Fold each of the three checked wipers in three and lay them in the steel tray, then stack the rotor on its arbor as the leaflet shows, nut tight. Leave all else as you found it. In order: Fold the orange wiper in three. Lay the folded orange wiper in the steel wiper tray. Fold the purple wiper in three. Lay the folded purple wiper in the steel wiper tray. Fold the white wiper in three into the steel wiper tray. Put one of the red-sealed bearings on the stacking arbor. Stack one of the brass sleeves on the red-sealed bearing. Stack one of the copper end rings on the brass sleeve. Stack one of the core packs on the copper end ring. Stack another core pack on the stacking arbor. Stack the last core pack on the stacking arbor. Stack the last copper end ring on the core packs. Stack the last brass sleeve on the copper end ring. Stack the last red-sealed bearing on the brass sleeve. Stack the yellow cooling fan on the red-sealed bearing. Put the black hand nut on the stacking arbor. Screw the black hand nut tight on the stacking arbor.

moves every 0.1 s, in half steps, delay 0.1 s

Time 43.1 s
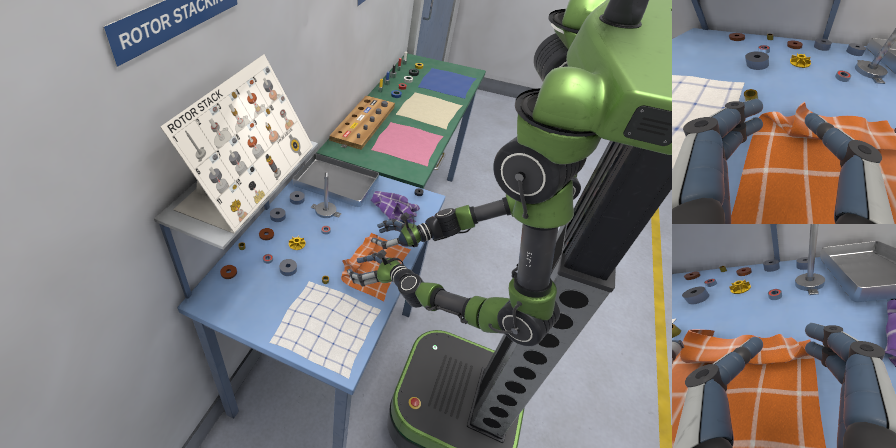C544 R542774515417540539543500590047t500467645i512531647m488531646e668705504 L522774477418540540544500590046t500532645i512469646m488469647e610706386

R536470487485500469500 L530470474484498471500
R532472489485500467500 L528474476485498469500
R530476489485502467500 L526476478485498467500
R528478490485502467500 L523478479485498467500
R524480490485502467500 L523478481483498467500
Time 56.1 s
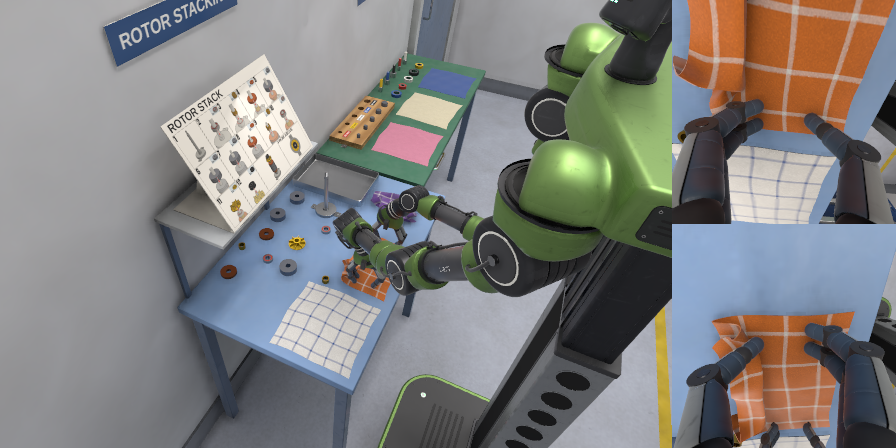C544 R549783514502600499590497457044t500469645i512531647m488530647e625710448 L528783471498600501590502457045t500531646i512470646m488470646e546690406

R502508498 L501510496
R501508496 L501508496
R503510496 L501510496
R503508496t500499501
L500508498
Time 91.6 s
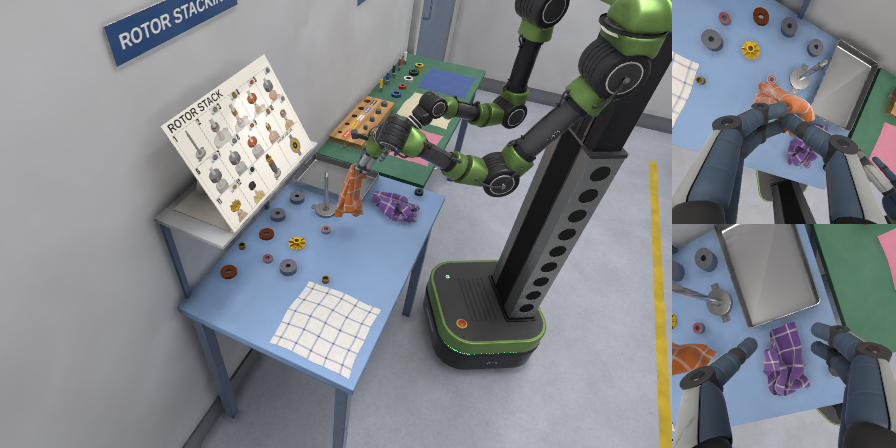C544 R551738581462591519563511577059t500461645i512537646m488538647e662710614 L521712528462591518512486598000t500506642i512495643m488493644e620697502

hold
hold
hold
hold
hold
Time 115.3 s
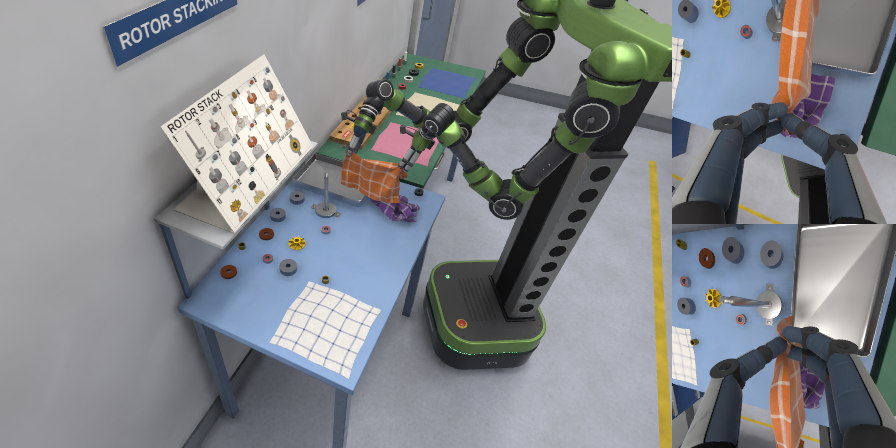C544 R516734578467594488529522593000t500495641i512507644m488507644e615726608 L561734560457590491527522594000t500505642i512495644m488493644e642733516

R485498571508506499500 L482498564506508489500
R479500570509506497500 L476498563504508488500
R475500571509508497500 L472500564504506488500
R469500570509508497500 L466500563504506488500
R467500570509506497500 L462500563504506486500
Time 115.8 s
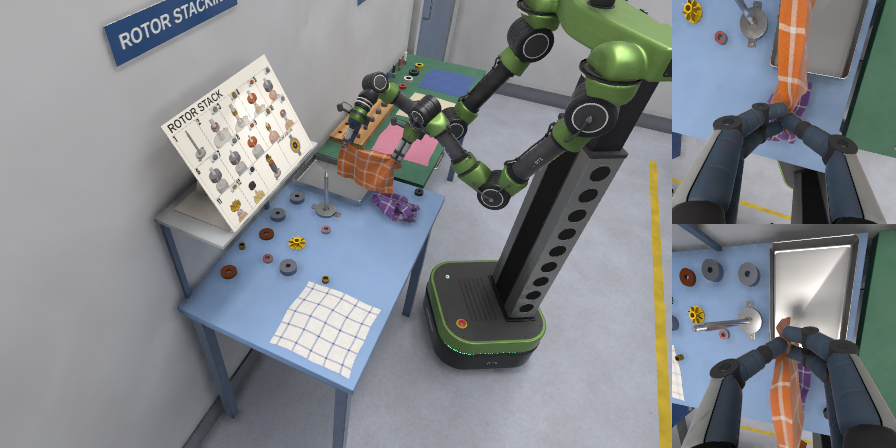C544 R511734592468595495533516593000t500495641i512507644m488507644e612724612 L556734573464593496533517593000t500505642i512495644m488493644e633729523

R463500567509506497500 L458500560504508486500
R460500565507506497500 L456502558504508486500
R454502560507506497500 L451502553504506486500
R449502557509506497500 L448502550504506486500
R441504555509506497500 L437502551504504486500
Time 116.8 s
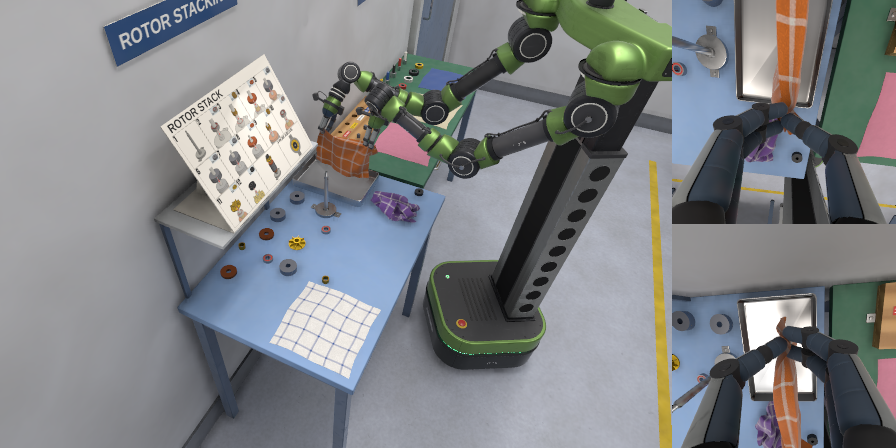C544 R490737617473596507541504591000t500495641i512507644m488507644e595711620 L534737596484599502542505591000t500505642i512495644m488493644e608709537

R486524512509504497500 L486526512506502491500
R497530506509502497500 L495532503507502493500
R502534500509502497500 L500536500507500495500
R502534500506502499500 L502534498507500497500
R502528498504502499500 L504528499
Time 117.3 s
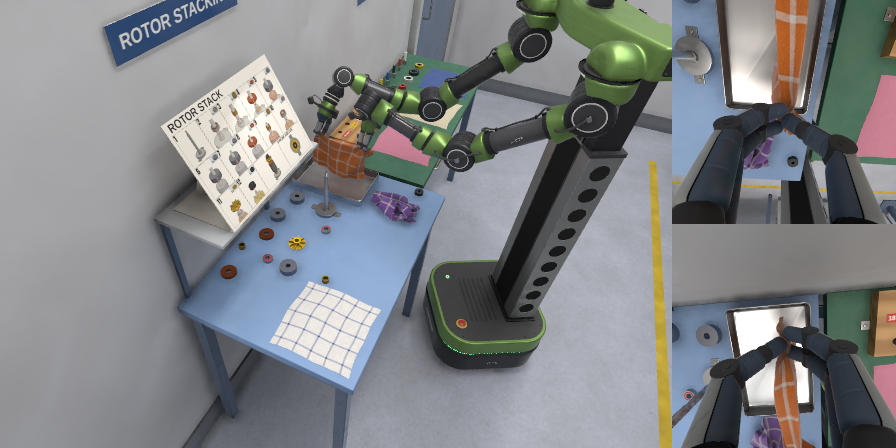C544 R487743620476596513543498590000t500495641i512507644m488507644e592708620 L530743598490599506543499590000t500505642i512495644m488493644e603703538

R502520498 L504520499
L502510498502500500500
hold
hold
R502498498
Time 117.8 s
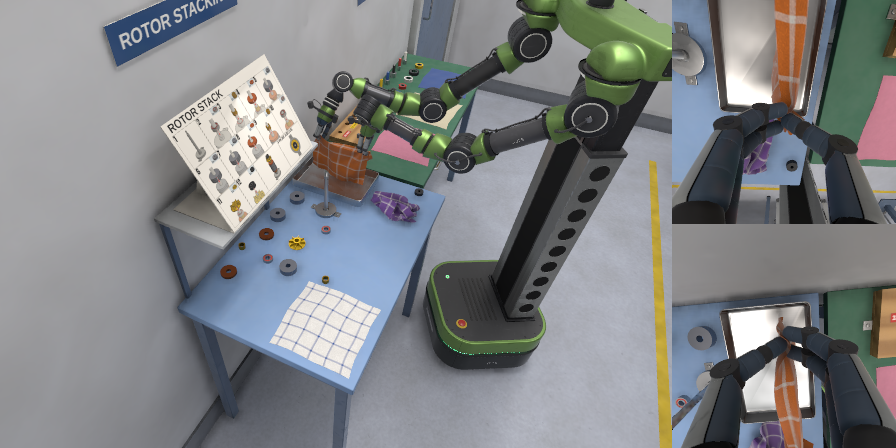C544 R487746620476596515544497590000t500495641i512507644m488507644e593708620 L530746598490599507543497590000t500505642i512495644m488493644e604704538

hold
hold
hold
hold
R503496496 L505498497
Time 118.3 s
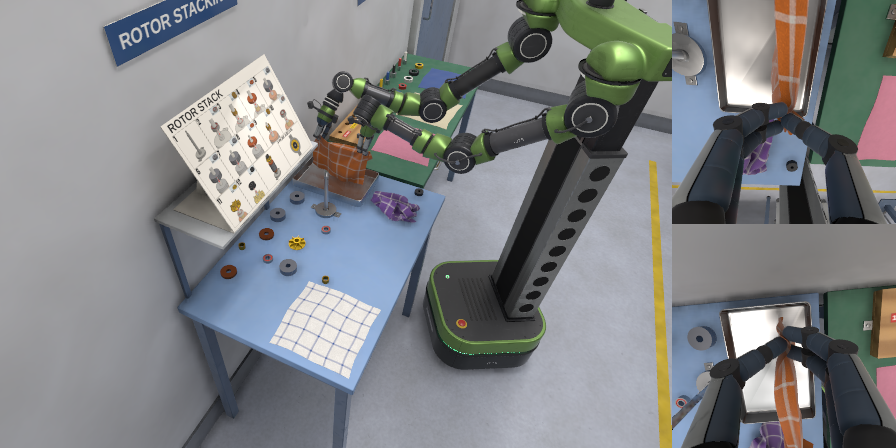C544 R487746620476596515544497590000t500495641i512507644m488507644e593708620 L530746598490599508543497590000t500505642i512495644m488493644e604704538

hold
R503496496
hold
hold
hold
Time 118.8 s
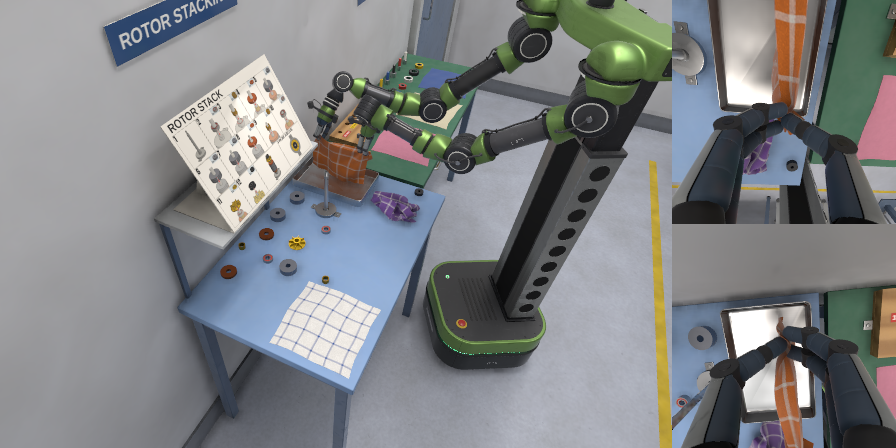C544 R487746619476596515544497590000t500495641i512507644m488507644e592708620 L531746598490599508543497590000t500505642i512495644m488493644e604704538

R503498494502500500500 L503498494
R503500492 L503500492502502498500
R502504486504500499500 L502504486504502499500
R501506480505502497500 L501508480506502499500
R498510471507502497500 L498512471507500497500
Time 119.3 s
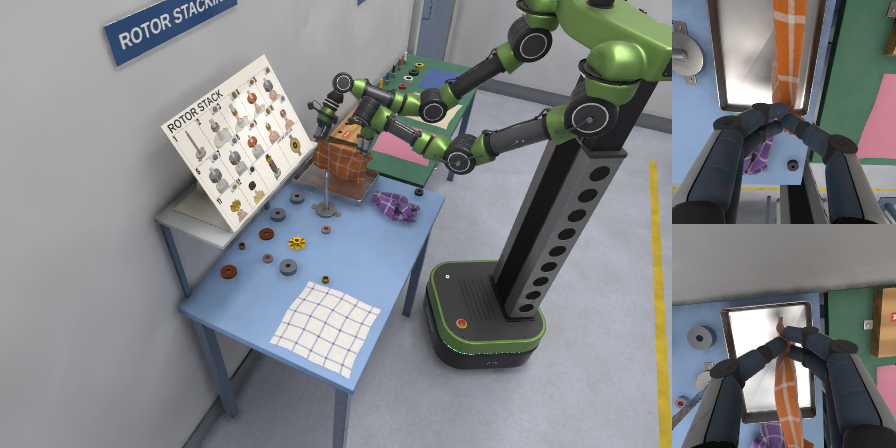C544 R487747618477596516544496590000t500495641i512507644m488507644e593709619 L531747597491599509544496590000t500505642i512495644m488493644e604705537

R495512467507502497500 L495514467507500497500
R491514464507502497500 L491514464507500497500
R487516466507502497500 L489514464507500497500
R487516464 L486516461
R486514463504502499500 L486516463504502499500
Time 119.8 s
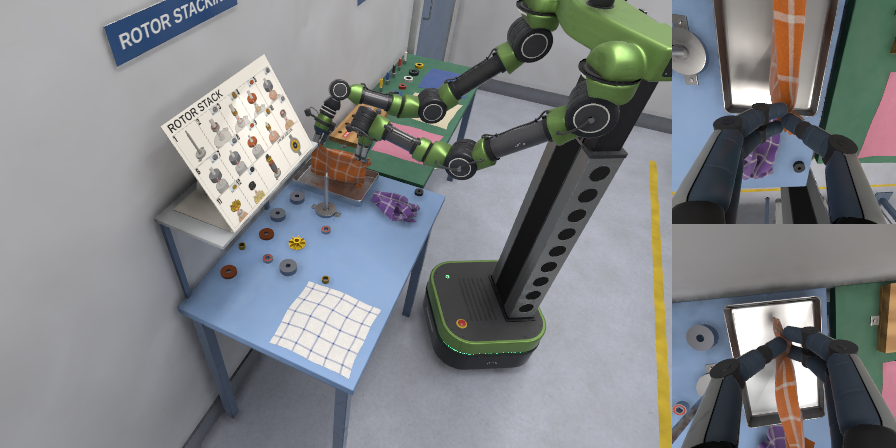C544 R485750612480596520545491589000t500495641i512507644m488507644e591707615 L529750591493599513544491589000t500505642i512495644m488493644e604707533

R486514463 L486516463504502499500
R486514463 L486516463
R487518466502500500500 L487516466
R487518466 L487518466
R487520466500500502500 L489520466
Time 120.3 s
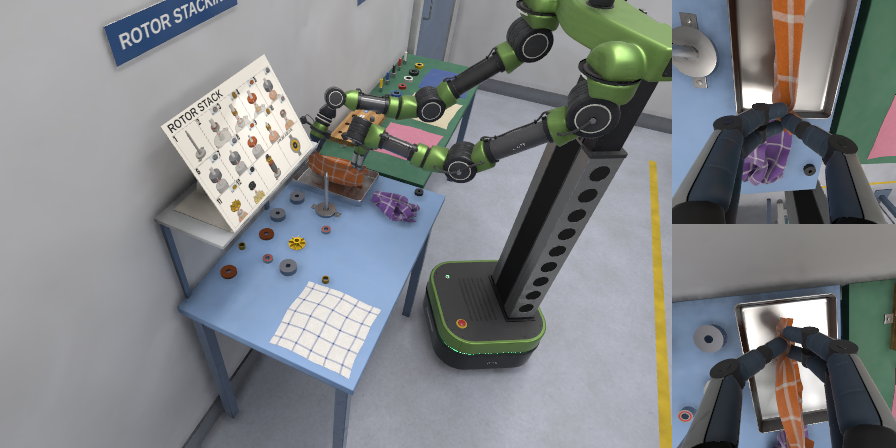C544 R481753605480596522545489588000t500495641i512507644m488507644e588703612 L525753584494599516545489589000t500505642i512495644m488493644e602707529

R489520468 L489522468498500502500
R489522470498500502500 L489522468
R489522470495498503500 L489524470496498501500
R490526472493498503500 L490526472493498503500
R492526474493498505500 L490526474491498505500
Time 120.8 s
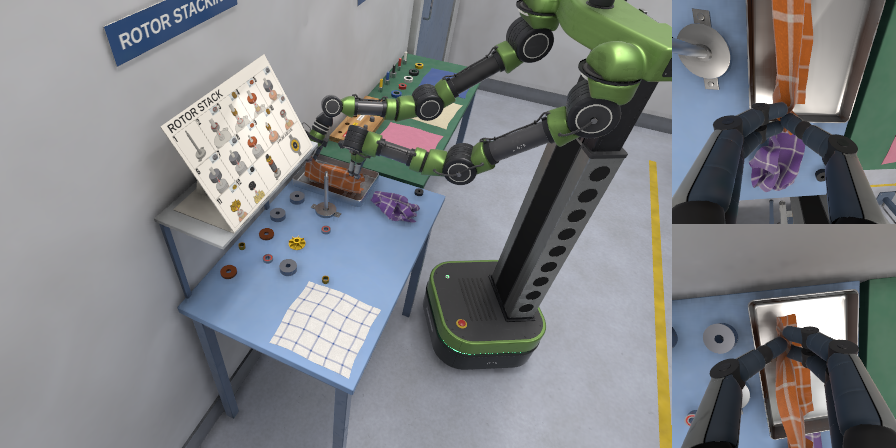C544 R479758599480596521545490589000t500495641i512507644m488507644e585700609 L523758578493599514544490589000t500505642i512495644m488493644e601706526

R493524479491498505500 L494524477491498505500
R495520483493498505500 L495520481493500505500
R498514488493498503500 L496516485493500503500
R499510492495498503500
L501504494
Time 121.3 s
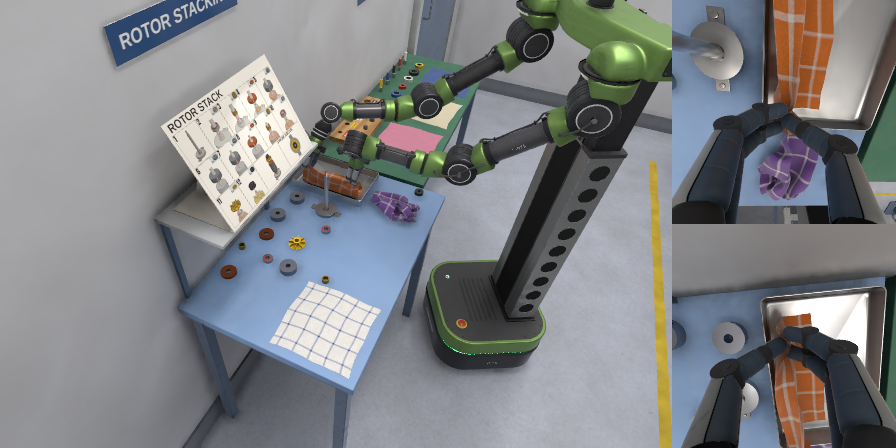C544 R477763595477596516544496590000t500495641i512507644m488507644e584698608 L521763574491599509544496590000t500505642i512495644m488493644e601706526

hold
hold
hold
R504496499498500502500 L502498498498500502500
R504498499496498501500 L502500498495498503500
R504500499491496505500 L504500501489498504500
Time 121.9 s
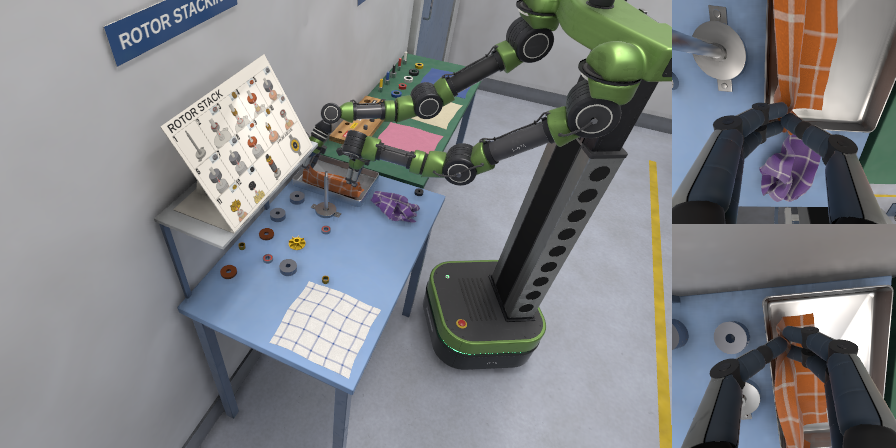C544 R476764595476596514544498590000t500495641i512507644m488507644e584698608 L520764573490599507544498590000t500505642i512495644m488493644e601706526

R504502499487496508500 L504502501485498508500
R504504501480494509500 L506504503480498509500
R502506500478492511500 L506508503478496513500
R504508501476492512500 L504510503476496512500
R504512501473492514500 L504512501473496514500
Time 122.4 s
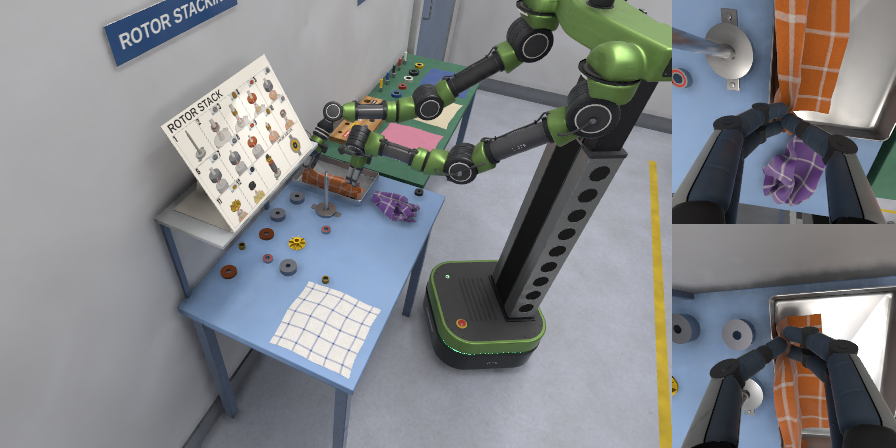C544 R476765594471596502540510591000t500495641i512507644m488507644e586701611 L521765574485599496542511590000t500505642i512495644m488493644e603707528

R504514501473492514500 L504514501474496512500
R504516503476492512500 L506516503476498512500
R507520507480494511500 L507520507478498511500
R508522511482494509500 L508522511480498511500
R512524514485496508500 L510524516485498508500
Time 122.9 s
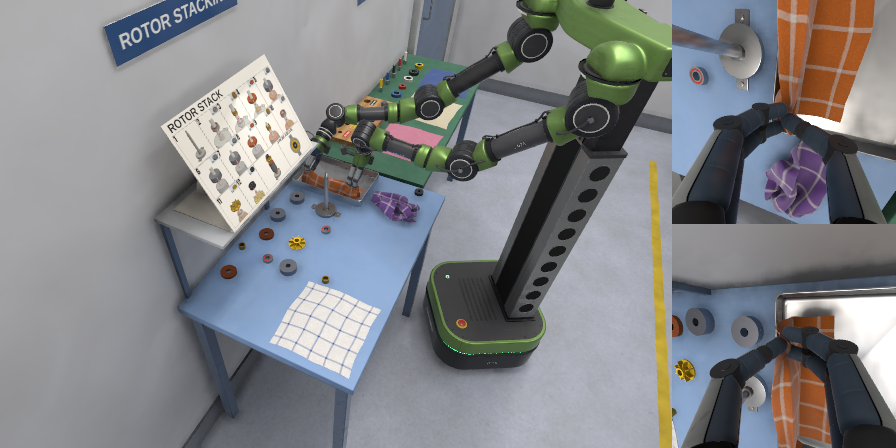C544 R476769595463592485533528590000t500495641i512507644m488507644e588703616 L521769574477595478538529588000t500505642i512495644m488493644e605708533

R512522516 L512524516489498506500
R514522516493498503500 L513524518
R514520516 L513522518
R512516516 L513518518
R512514516 L514514516
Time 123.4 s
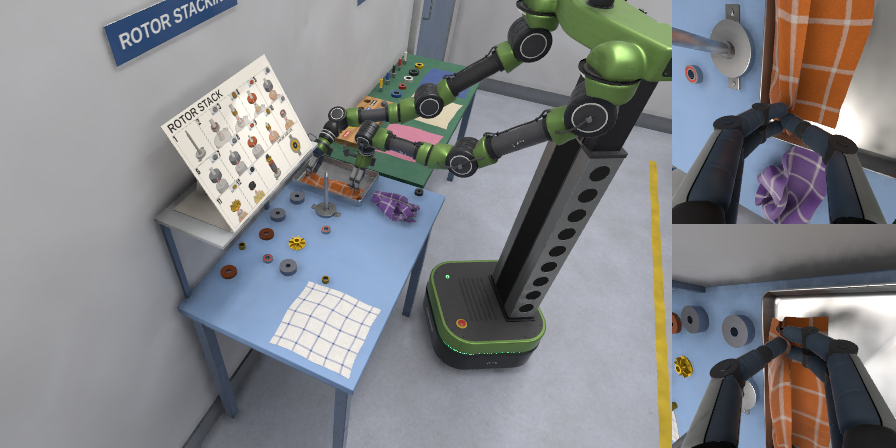C544 R478774598461590479531535589000t500495641i512507644m488507644e588704619 L522774578474593472536536586000t500505642i512495644m488493644e606707537

R510510512 L510510514
R509504507 L509506509
R508502503
hold
hold
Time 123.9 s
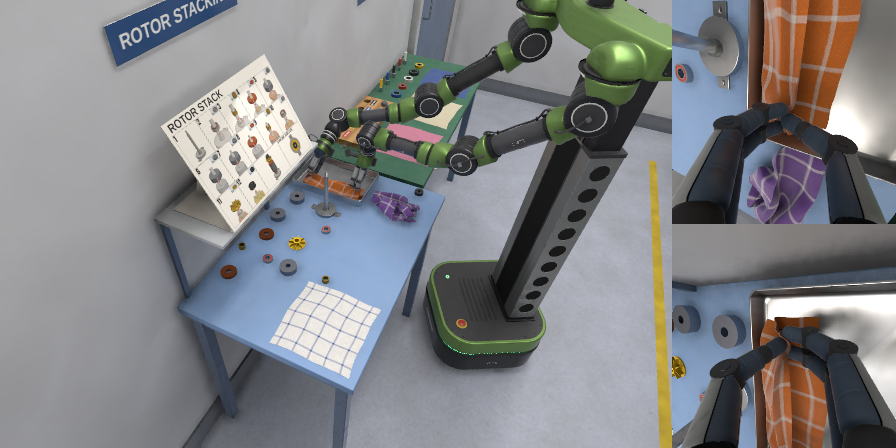C544 R479776601461590479531535589000t500495641i512507644m488507644e589704620 L524776581474593472536536586000t500505642i512495644m488493644e607707538

R504496499
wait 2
R506498503 L504502501
R507502505500500498500 L507504505
R510508512 L510508514
R512510516501502496500 L511512518502500498500
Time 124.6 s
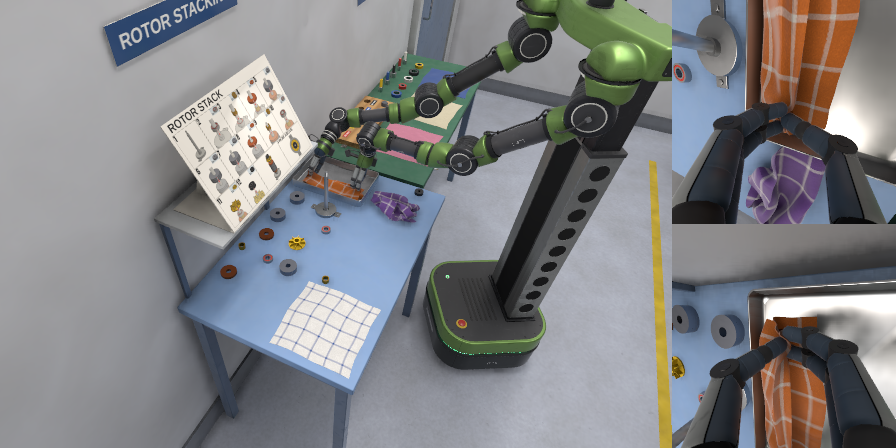C544 R480776601461590479531534589000t500495641i512507644m488507644e589704621 L524776581474593472537536586000t500505642i512495644m488493644e607707538

R513512518 L513514520
R513512520503502496500 L515514523
R515514521 L515514523502500498500
R515514521503500496500 L515514521503500496500
R514512516 L513514518
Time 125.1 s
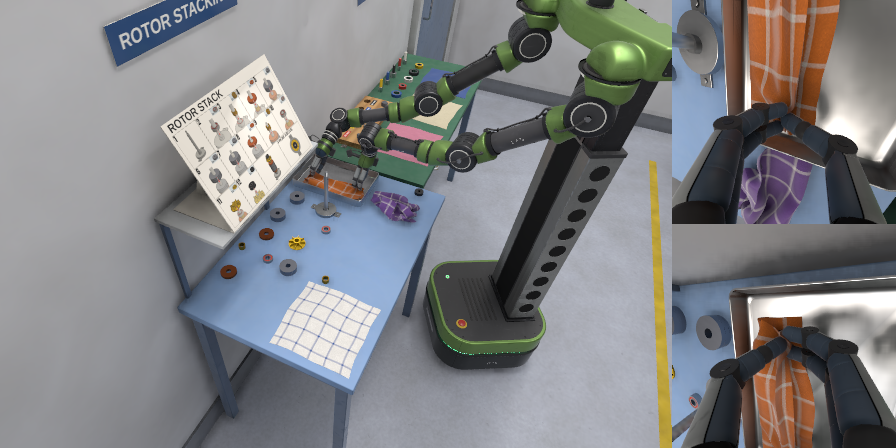C544 R481779605463591480533533589000t500495641i512507644m488507644e588704622 L526779586475593473537535586000t500505642i512495644m488493645e606705541

R510508512503500496500 L512510516
L509504509502502498500
hold
hold
R504496499
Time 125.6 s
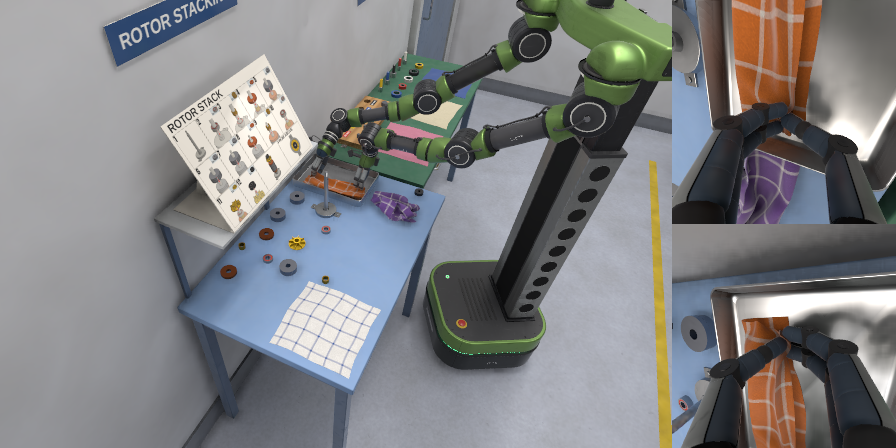C544 R483782608465592481533531589000t500495641i512507644m488507644e587702623 L528781589477594474538533586000t500505642i512495644m488493644e606703543

hold
hold
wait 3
R506494499
hold
hold
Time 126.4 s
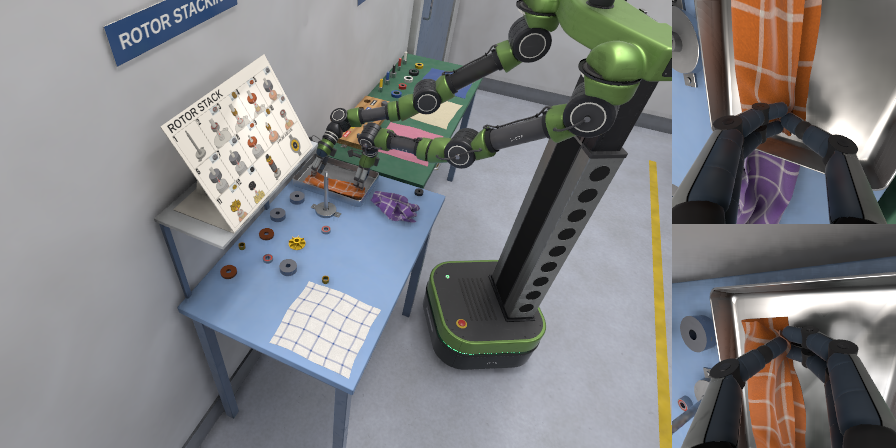C544 R482782608465592481533531589000t500495641i512507644m488507644e587702623 L528781589477594475538533586000t500505642i512495644m488493644e605703543

hold
hold
R506496501502502498500 L504498501504500499500
R508496503507502497500t500509496i500493497m500493497 L505498505507500497500t500490495i500506497m500508496
R509496506509502495500t500494502i500505501m500505501 L507498505509500495500t500505501i500494501m500496500
R509496507511504496500t500484504i500513503m500513503 L509498507511502496500t500515504i500485503m500487502
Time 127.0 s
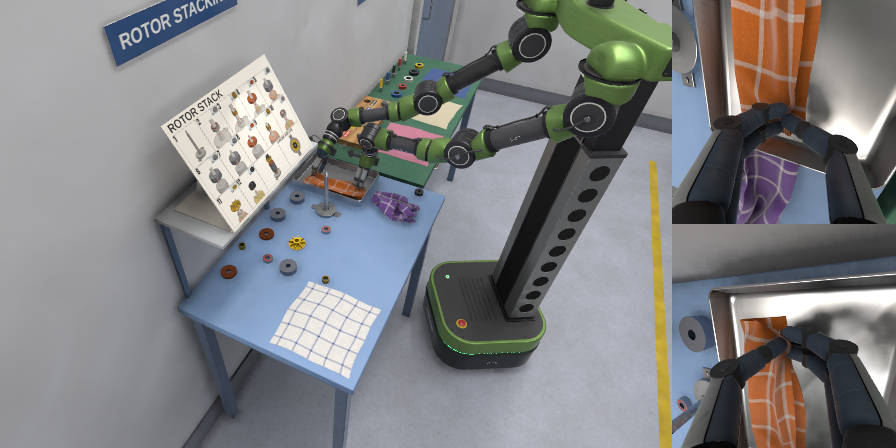C544 R483781608466592482534530589000t500495641i512507644m488507644e588703623 L528781589478594476538531587000t500505642i512495644m488493645e605703542

R509494507511504496500t500482504i500514503m500514503 L509498507511502496500t500518504i500484502m500486502
R511496510511504496500t500487503 L509498509511502496500t500513503
R511496510511502496500t500495501i500504501 L509496509511500494500t500505501i500495501m500495501
R511494510511502496500i500501500 L509494509511500494500i500499500
R509486507509502495500m500501500 L507486507511500496500t500501500
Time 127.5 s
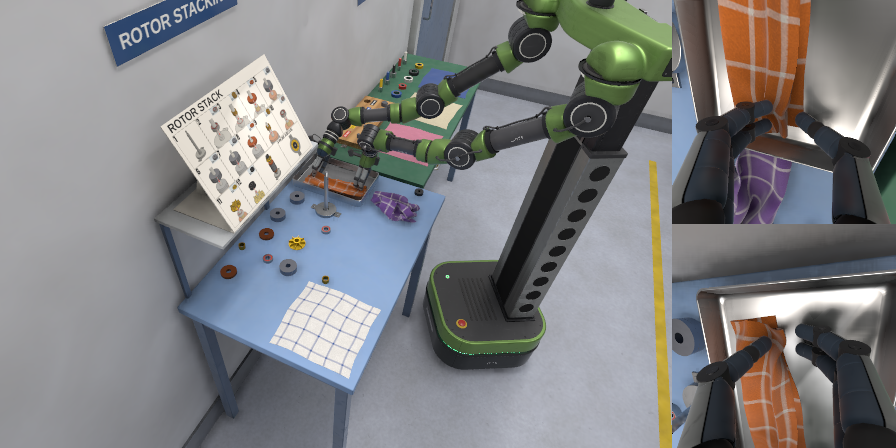C544 R484781611469594489537522590026t500477646i512521647m488520647e591706622 L529782592481597483540524589026t500522646i512479646m488479646e605703541

R507474505509502497500i500501500m500501500 L505476505508502499500t500501500i500499500
R506456503508502499500 L504458501510502502500
R506442501510502500500t500498500i500503500m500503500 L504442499512502502500t500502500i500497500m500498500
R507434497510504500500m500502500 L507434495514502504500
R509432495512504502500t500497500i500503500m500503500 L509432491515502506500t500504500i500497500m500496500
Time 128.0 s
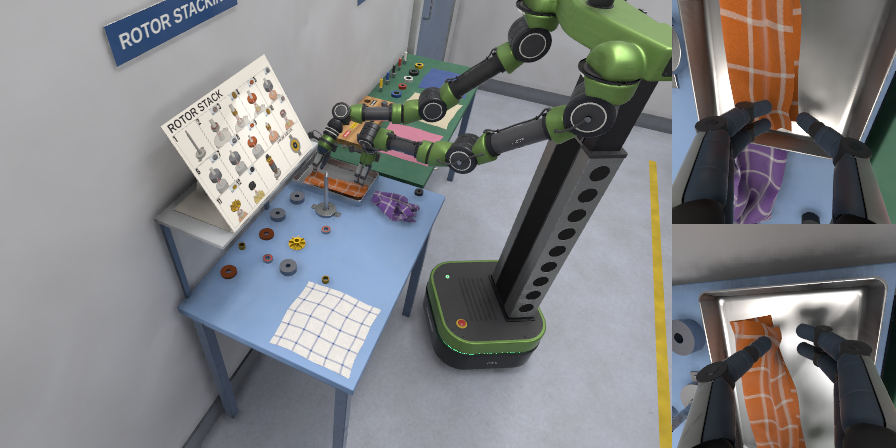C544 R485776612470595496538516591028t500477646i512522647m488522647e594709621 L530776593482598490541517590028t500523646i512478647m488478647e607707539

R514434490512504504500t500497500i500503500m500503500 L517436484515502508500i500497500
R518436487514502504500t500497500i500503500m500503500 L524438475515502510500t500503500i500497500m500497500
R527440482513502506500t500497500i500503500m500503500 L532442463516502513500t500503500i500497500m500497500
R534442479513502506500t500497500i500503500m500503500 L540444454516502513500t500503500i500497500m500497500
R539448474513504506500t500496500i500503500m500504500 L547450445516502513500t500503500i500497500m500496500
